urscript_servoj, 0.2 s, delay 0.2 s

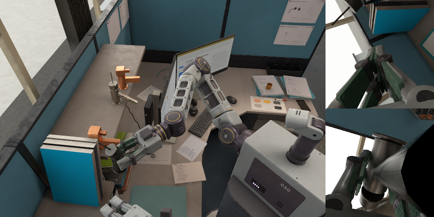R joints 27 118 0 134 -131 43 -100, 558 -362 163, 99 -7 -11, 7 100 0, 41. L joints 123 5 -95 46 -26 57 -131, 666 -191 246, 17 -89 -42, -5 42 -91, 0. Torso joints 485. Camera 708 81 837, -43 -56 -71, -79 61 -1
servoj([0.4798, 2.0623, -0.0073, 2.3449, -2.2786, 0.7442, -1.7440]) # right
rq_move(161) # right
servoj([2.1489, 0.0868, -1.6508, 0.8004, -0.4598, 0.9935, -2.2826]) # left
rq_move(255) # left
set_torso([0.485])

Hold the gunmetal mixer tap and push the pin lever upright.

servoj([0.1864, 2.0487, 0.2074, 2.3319, -2.4068, 0.5979, -1.6475]) # right
rq_move(184) # right
servoj([2.0565, 0.0502, -1.5929, 0.8267, -0.4330, 0.7812, -2.3346]) # left
set_torso([0.486])
